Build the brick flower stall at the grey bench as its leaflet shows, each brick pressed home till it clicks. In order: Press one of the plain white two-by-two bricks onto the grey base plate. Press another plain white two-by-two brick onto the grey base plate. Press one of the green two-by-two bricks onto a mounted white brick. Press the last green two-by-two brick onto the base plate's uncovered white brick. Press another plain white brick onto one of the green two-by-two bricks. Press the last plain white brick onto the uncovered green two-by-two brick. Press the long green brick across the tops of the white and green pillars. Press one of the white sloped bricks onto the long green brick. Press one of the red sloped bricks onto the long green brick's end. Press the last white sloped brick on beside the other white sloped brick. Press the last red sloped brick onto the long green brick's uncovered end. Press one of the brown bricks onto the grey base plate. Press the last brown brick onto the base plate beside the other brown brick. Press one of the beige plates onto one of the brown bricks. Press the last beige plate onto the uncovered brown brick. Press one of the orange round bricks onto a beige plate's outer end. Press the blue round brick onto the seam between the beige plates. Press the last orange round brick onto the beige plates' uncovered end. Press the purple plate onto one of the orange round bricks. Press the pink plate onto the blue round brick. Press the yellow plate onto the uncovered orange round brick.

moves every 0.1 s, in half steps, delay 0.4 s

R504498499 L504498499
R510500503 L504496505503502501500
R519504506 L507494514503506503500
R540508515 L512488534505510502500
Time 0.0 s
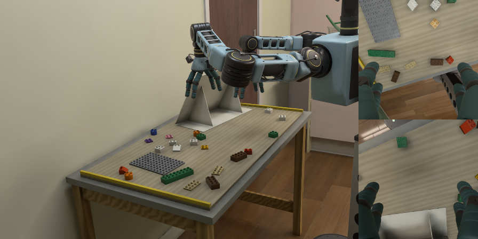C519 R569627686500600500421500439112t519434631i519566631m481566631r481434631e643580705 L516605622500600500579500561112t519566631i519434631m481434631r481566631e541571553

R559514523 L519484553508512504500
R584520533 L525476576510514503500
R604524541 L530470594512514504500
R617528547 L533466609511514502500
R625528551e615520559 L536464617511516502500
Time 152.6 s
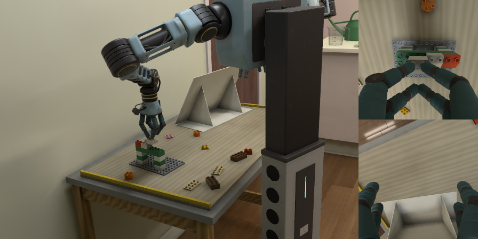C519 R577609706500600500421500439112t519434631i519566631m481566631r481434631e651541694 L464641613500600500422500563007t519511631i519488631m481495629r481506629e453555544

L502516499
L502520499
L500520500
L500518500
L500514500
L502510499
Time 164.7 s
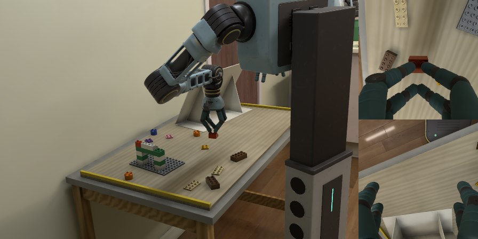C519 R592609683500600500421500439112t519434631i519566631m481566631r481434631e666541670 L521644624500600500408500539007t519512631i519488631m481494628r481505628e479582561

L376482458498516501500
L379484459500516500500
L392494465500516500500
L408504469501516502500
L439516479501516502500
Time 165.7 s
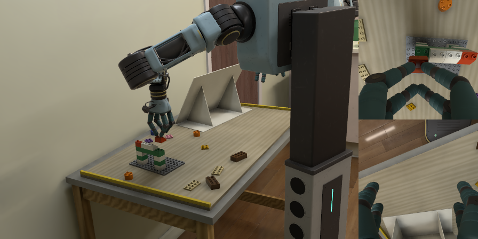C519 R592609682500600500421500439112t519434631i519566631m481566631r481434631e666541670 L472639609500600500420500560007t519512630i519488631m481494628r481505628e466563535

hold
L504504499501502502500
L504508499
L504514499
L502520499
L500520500
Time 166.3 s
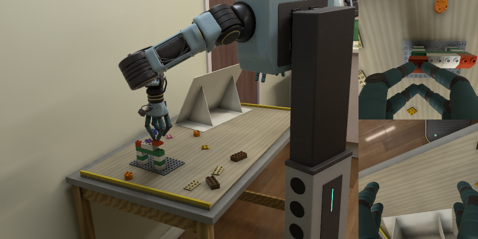C519 R592609682500600500421500439112t519434631i519566631m481566631r481434631e666541670 L470641608500600500422500563007t519512630i519488631m481494628r481505628e466563535

L500520500
L500514500
L500510500500500500500
L503506501
L503506501
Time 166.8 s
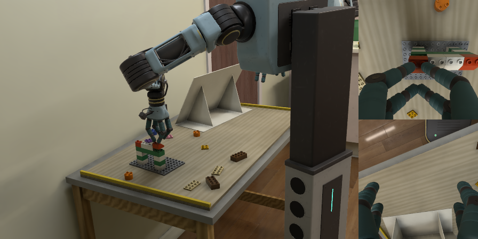C519 R592609682500600500421500439112t519434631i519566631m481566631r481434631e666541670 L471645608500600500423500564007t519512630i519488631m481494628r481505628e467565536

L499504498
L496502495
L499500496
L502498499
L502504499
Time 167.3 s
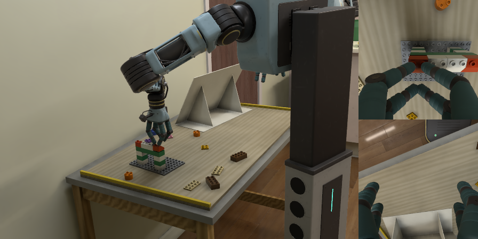C519 R592609682500600500421500439112t519434631i519566631m481566631r481434631e666541670 L471647609500600500423500563007t519512630i519488631m481494628r481505628e467566537

L504510499
L503516497
L504520499
L506520498
L505522496t500484493i500524488m500516491r500484491
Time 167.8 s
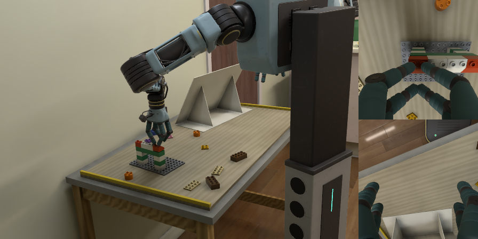C519 R592609682500600500421500439112t519434631i519566631m481566631r481434631e666541670 L470647608500600500423500563007t519512630i519488631m481494628r481505628e467566537

Lt500483492i500525487m500517490r500483490
Li500526486m500518489r500482489
Lt499482491m500519489
Li500527486r500481488
Lt500481491i500527485m500520488r500480488
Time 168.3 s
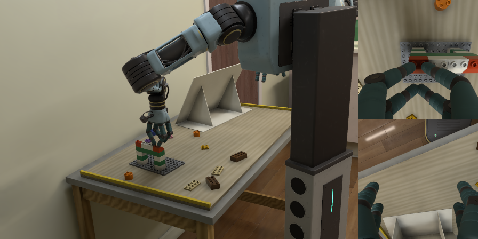C519 R592609682500600500421500439112t519434631i519566631m481566631r481434631e666541670 L471648609498600500423499564008t519512630i519488630m481494628r481505628e467566537

Lt500480490i500528484m500521487r500479486
L501516497t500482491i500526486m500519489r500482488
L499510498t500490496i500515494m500508496r500493496
L499504498t499500500i500501500m500495502r500506502
L499500498t500503501i500496501m500490503r500511503
L499494498t499504502i500495502
L499482498t500505502i500494502
L507474491502504499500
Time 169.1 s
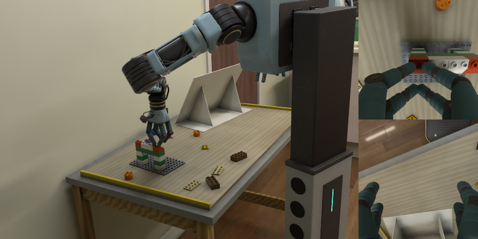C519 R592609682500600500421500439112t519434631i519566631m481566631r481434631e666541670 L471648608499600499423499564008t519513630i519488630m481494628r481505628e467567537

L522470484500510500500t500500499i500498500
L540480469500518500500t500510499i500489499m500488500r500512500
L560494455500522500500t500515499i500485499m500483500r500517500
L578508440500526500500i500487500e502486465
L594520430499528498500t500507500
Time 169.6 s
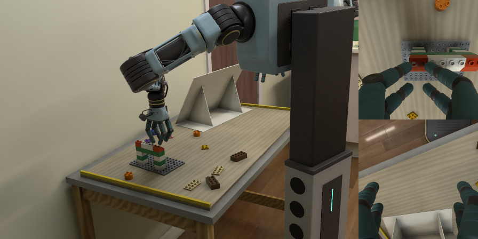C519 R592609683500600500421500439112t519434631i519566631m481566631r481434631e666541670 L471645608500600500424500564018t519517632i519483632m481485631r481515631e467565536

L602526423499528498500
L606528421499528498500m500499500
L607528421499528498500
L606530421500528500500
L606532421500528500500
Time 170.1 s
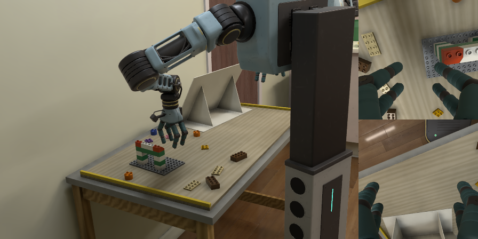C519 R592609682500600500421500439112t519434631i519566631m481566631r481434631e666541670 L486646597499600500436499577046t519531631i519469631m481468631r481531631e467562529

L604532424500528500500
L596534429499528498500
L580538439499528498500
L558540456500526500500
L537538472500524500500e510522509
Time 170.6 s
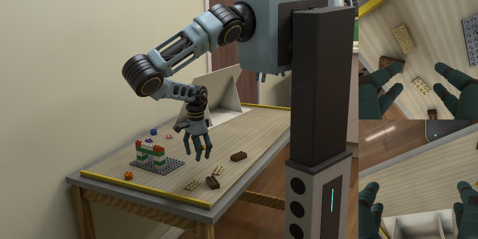C519 R592609682500600500421500439112t519434631i519566631m481566631r481434631e666541670 L508652580499600500453499588047t519532631i519468631m481468631r481532631e470565523

L518528485500518500500
L506516494
hold
hold
hold
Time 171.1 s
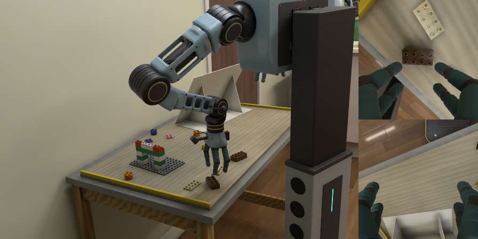C519 R592609682500600500421500439112t519434631i519566631m481566631r481434631e666541670 L522660570499600500471499596047t519532631i519468631m481468631r481532631e474571521

L500508500
L498518501499500498500
L498526501
L498530501
L497528499
L499524498t500495500i500505500m500505500r500495500
